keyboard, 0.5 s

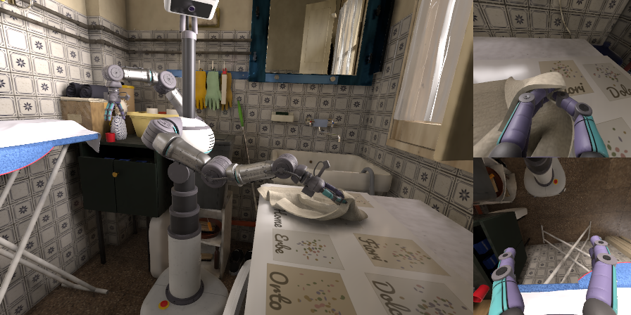R -490 72 923, 0 100 0, -15 0 -99, 83, tips 0 -50 96, 8 49 97, -8 49 97. L 287 226 538, 84 40 -38, -40 -3 -92, 0, tips 0 3 96, 8 1 97, -8 -4 98. Camera 316, 1 23 97, 100 -5 0

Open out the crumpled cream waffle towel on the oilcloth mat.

L> a7 f46 s45 i1 e3 l2
